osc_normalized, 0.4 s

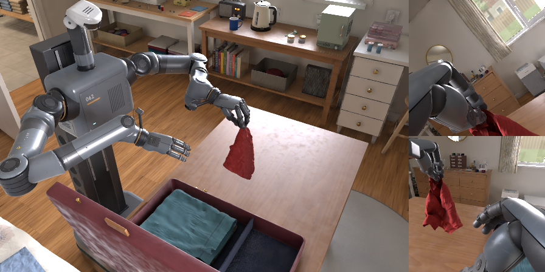R 451 36 238, 13 61 -78, 98 6 20, 70, tips 17 3 123, 27 90 125, 6 90 124, -16 90 121. L 610 225 303, 57 7 -82, -81 -9 -58, 0, tips 15 -37 124, 24 -50 125, 6 -50 125, -13 -47 121. Base. Camera 1116 -671 1054, -48 62 -62, 80 60 -2

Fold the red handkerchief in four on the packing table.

[0.000, 0.000, 0.000, 0.000, 0.000, 0.000, -0.46, 0.000, 0.000, 0.000, 0.000, 0.000, 0.000, 0.000, 0.000, 0.000, 0.000, 0.000, 0.000, 0.000, 0.000, 0.000, 0.000, 0.000, 0.000, 1.00, 0.000, 0.000, 0.000, 0.000, 0.000, 0.000, 0.000, 0.000, 0.000, 0.000, 0.000, 0.000, 0.000, 0.000, 0.000]
